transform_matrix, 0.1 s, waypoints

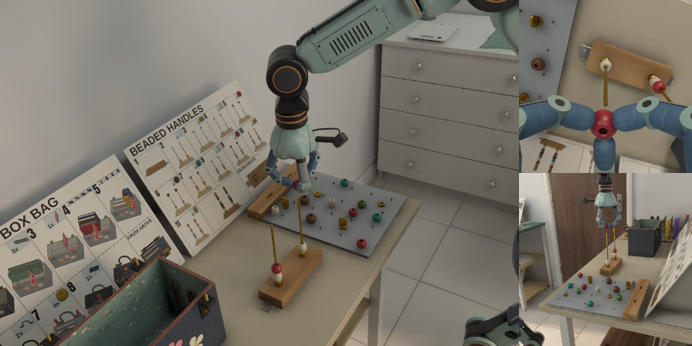R 505 144 1021, -1 -1 -100, 42 91 -1, 17, tips 0 -18 132, 13 7 133, -15 8 132. Base. Camera 232 906 1610, 35 -75 -56, -93 -36 -10
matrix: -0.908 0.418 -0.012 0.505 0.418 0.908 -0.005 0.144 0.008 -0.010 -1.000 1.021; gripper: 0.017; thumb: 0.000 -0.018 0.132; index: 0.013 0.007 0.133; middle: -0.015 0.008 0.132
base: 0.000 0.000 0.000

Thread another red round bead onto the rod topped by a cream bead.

matrix: -0.909 0.418 -0.012 0.505 0.418 0.909 -0.005 0.144 0.009 -0.009 -1.000 1.001; gripper: 0.002; thumb: 0.000 -0.016 0.131; index: 0.010 0.006 0.131; middle: -0.012 0.006 0.131
